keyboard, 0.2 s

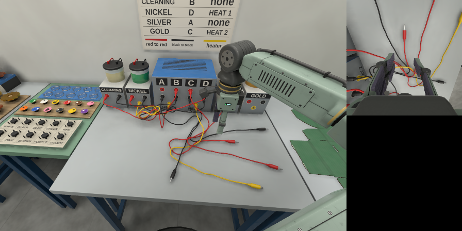R 167 405 412, 1 100 0, -15 0 -99, 48. Base. Camera 1300, 0 66 75, 100 0 0

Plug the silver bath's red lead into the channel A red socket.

> d4 f7
